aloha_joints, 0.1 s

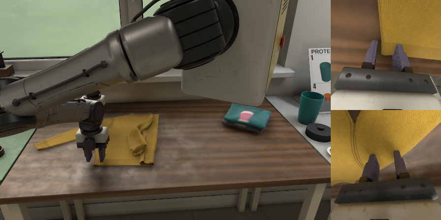R joints 69 17 -105 65 79 -63 -60, 575 -105 27, 0 0 -100, 92 40 0, 34. L joints 68 28 -111 101 62 -65 17, 412 99 26, 0 0 -100, -92 -40 0, 35. Torso joints 495. Base. Camera -123 663 584, 38 -80 -46, -90 -43 -1
[1.181, 0.483, -1.945, 1.768, 1.079, -1.132, 0.303, 0.37, 1.201, 0.302, -1.829, 1.141, 1.375, -1.100, -1.046, 0.36, 0.495, 0.000, 0.000, 0.000]

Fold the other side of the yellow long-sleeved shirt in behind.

[1.163, 0.475, -1.948, 1.745, 1.067, -1.117, 0.298, 0.37, 1.183, 0.292, -1.829, 1.114, 1.368, -1.086, -1.057, 0.36, 0.495, 0.000, 0.000, 0.000]
